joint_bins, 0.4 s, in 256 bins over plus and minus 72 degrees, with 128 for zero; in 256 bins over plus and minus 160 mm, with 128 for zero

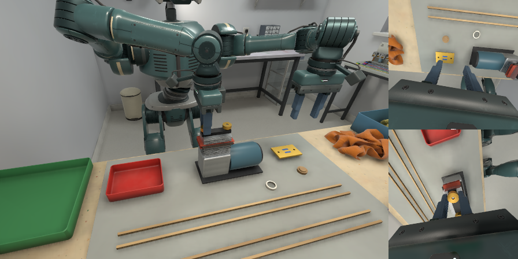R joints 115 7 -108 84 -63 79 163, 452 26 993, 0 2 -100, -100 5 0, 25. L joints 104 55 -91 92 98 -100 -151, 485 312 1017, 0 1 -100, -14 -99 -1, 50. Torso joints 348. Base. Camera 869 -106 1279, -81 19 -56, 23 97 0

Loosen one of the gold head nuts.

125 129 132 128 125 131 98 33 128 128 128 128 128 128 128 117 128 128 128 128
